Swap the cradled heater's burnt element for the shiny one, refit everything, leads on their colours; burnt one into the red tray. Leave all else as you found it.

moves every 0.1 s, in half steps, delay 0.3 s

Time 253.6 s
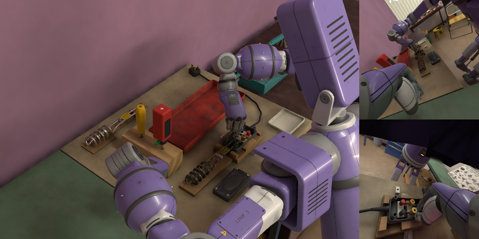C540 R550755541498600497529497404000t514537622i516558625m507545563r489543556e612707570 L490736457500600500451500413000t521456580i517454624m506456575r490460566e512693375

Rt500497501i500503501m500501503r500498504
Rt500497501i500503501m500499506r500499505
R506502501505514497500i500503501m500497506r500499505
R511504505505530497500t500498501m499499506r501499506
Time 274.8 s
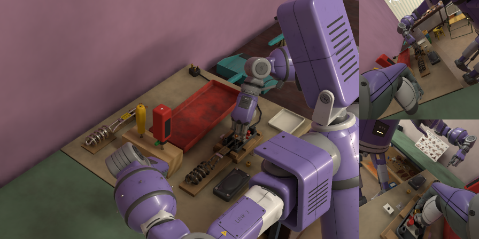C540 R557756538500600500464500407001t512535624i519559626m507544568r490540560e635707574 L490736457500600500451500413000t521456580i517454624m506456575r490460566e512693375

R503500501500388500500t502510497i502487496m500501498r500501498e411480476
R506502501503386501500t500512496i502487495m500501498e417452475
R507502503503386501500t500514496i502485495r500501499e427422472
R506502505503386501500t501515495i503484494e433404466
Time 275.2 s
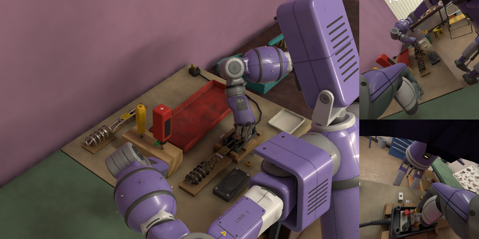C540 R557756537500600499542500409002t517534624i516558626m507544564r490541557e614707570 L490737457500600500451500413000t521456580i517454624m506456575r490460566e512693375

R505504507503394501500t501516494r500501500e448422468
R503504508503432501500e475458481
Re494488495
hold
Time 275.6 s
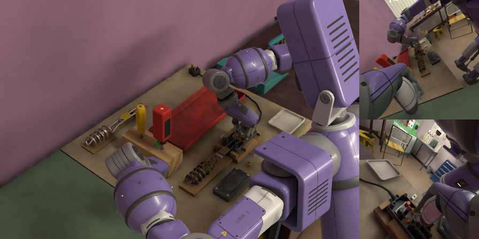C540 R557756536500600499596500471001t517535624i516557625m507545563r490542556e598693564 L490736457500600500451500413000t521456580i517454624m506456575r490460566e512693375

hold
R500500500500500500500
hold
hold
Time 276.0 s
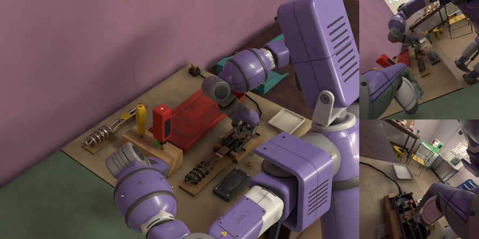C540 R557756537500600499600500500001t515535624i516557625m507545563r490543556e595688561 L490736457500600500451500413000t521456580i517454624m506456575r490460566e512693375

hold
R500500500500500500500
hold
hold
hold
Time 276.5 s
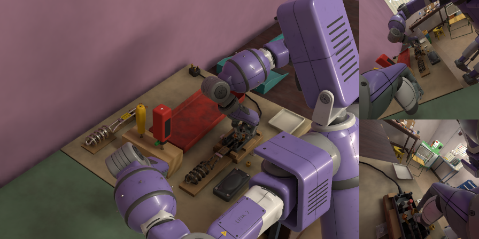C540 R557756536501600499600499501001t515535624i516557625m507545563r490543556e594688561 L490736457500600500451500413000t521456580i517454624m506456575r490460566e512693375

R500500500500500500500
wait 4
R501500504t502509498i501492497
R501502509502502503500t500501500i500499500
R502504511504502502500t500499500i500501500
Rt501499500i500501500
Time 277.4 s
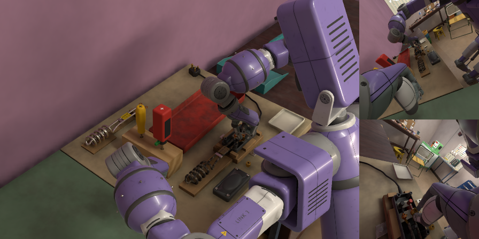C540 R557756536502600499600498501000t516536623i516556625m507545563r490543556e594688561 L490736457500600500451500413000t521456580i517454624m506456575r490460566e512693375

Rt501499500i500502500
Rt501499499i500503500
Rt502497499i500505500
Ri500505500
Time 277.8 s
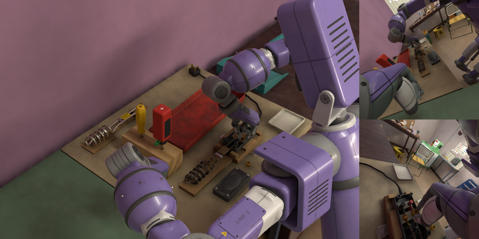C540 R557756537501600500600499500004t514532624i516558625m507545563r490543556e595688561 L490736457500600500451500413000t521456580i517454624m506456575r490460566e512693375

Ri500505500
Rt501500500
Rt500502500i500504501
hold
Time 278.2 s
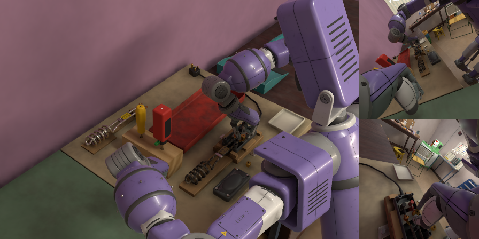C540 R557756537501600500600499500008t516530623i516560625m507545562r490543556e595688561 L490736457500600500451500413000t521456580i517454624m506456575r490460566e512693375

R500502500500508500500i499504501
R500502500500522500500t499501500
R500502500500544500500i499504501
R500502500500572500500e526510516
R499502498500592500500
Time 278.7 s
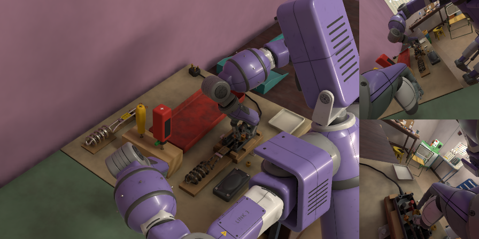C540 R557756538501600500600499498007t516531623i516562625m507545562r490543556e595688562 L490736457500600500451500413000t521456580i517454624m506456575r490460566e512693375

R500502500500602500500i499504502e553506527
R500502500498604501500
R499502498498604501500e575498528
R499504498500602500500i499505501
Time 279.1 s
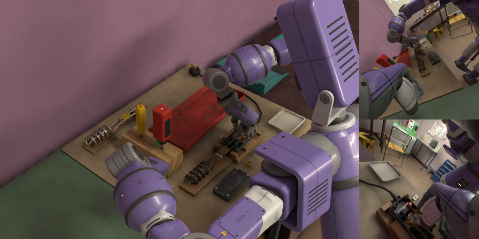C540 R557756538501600501588500452007t515531623i516561625m507545562r490543556e600690565 L490736457500600500451500413000t521456580i517454624m506456575r490460566e512693375

R498504501500600500500
R498506501500602500500e590494518
R498506501501602502500
R498506501501602502500i499501500e584472503
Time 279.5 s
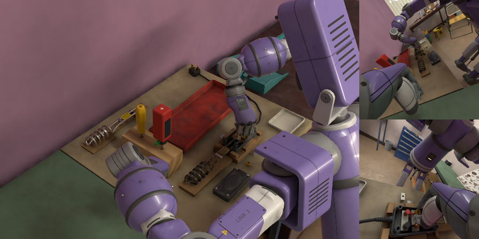C540 R557756538501600501531501405008t515531623i516564626m507545562r490543556e615689571 L490736457500600500451500413000t521456580i517454624m506456575r490460566e513692375

R498500501499602503500m500500502r500499501
R500498500498590501500t500499500i500499499r500499503e552452491
R498498501499570503500t501498501
R498500501500554500500t501497501i500499500m500500502
